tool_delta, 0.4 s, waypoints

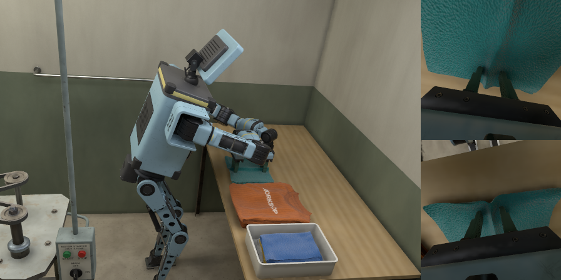R 262 1163 1851, -1 100 1, -22 -1 98, 37. L 429 1162 1880, 1 100 0, -18 1 98, 37. Base. Camera 1981, 5 47 88, 99 -11 0

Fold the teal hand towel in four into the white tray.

R499499503500500500492 L500500504500500500492 B500500500
